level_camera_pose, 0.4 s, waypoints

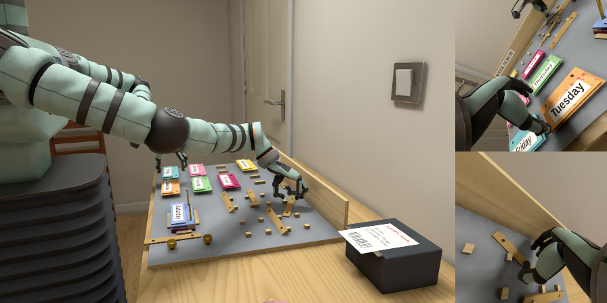R 154 357 770, 1 100 -7, 94 -3 -34, 15, tips 14 20 91, 14 59 92, 5 37 62. L -202 320 974, -1 99 13, -98 1 -18, 67, tips 13 1 104, 18 -79 105, 3 -79 105. Base. Camera 392, -1 27 96, 100 4 0
R538589442501600493594497466015t500500500i500500500m500500500 L449580493499599513402501482067t500500500i500500500m500500500 B500500500

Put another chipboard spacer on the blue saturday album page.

R538589443i500499500m500500499 L442585519501600500402501482068
